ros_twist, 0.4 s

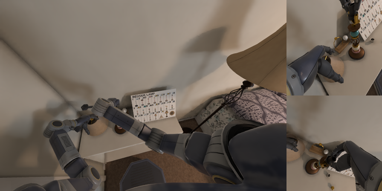R 491 108 330, 0 1 -100, 98 -18 -1, 15, tips 14 30 124, 24 60 125, 6 60 125, -10 43 56, -22 42 51. L 461 280 224, -9 -19 -98, -90 43 0, 96, tips 14 10 124, 24 -103 125, 6 -104 125, -10 -40 66, -22 -39 60. Base. Camera 107 -16 902, 62 -15 -77, -23 -97 0

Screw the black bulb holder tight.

right_twist: {linear: {x: -0.001, y: 0.001, z: -0.001}, angular: {x: -0.01, y: -0.03, z: -1.33}}
right_gripper: {position: 0.000}
right_thumb: {thumb_x: 0.000, thumb_y: 0.000, thumb_z: 0.000}
right_index: {index_x: 0.000, index_y: 0.000, index_z: 0.000}
right_middle: {middle_x: 0.000, middle_y: 0.000, middle_z: 0.000}
right_ring: {ring_x: 0.000, ring_y: 0.000, ring_z: 0.000}
right_little: {little_x: 0.000, little_y: 0.000, little_z: 0.000}
left_twist: {linear: {x: 0.000, y: 0.001, z: 0.000}, angular: {x: 0.00, y: 0.00, z: 0.00}}
left_gripper: {position: 0.096}
left_thumb: {thumb_x: 0.000, thumb_y: 0.000, thumb_z: 0.000}
left_index: {index_x: 0.000, index_y: 0.000, index_z: 0.000}
left_middle: {middle_x: 0.000, middle_y: 0.000, middle_z: 0.000}
left_ring: {ring_x: 0.000, ring_y: 0.000, ring_z: 0.000}
left_little: {little_x: 0.000, little_y: 0.000, little_z: 0.000}
cmd_vel: {linear: {x: 0.000, y: 0.000}, angular: {z: 0.000}}
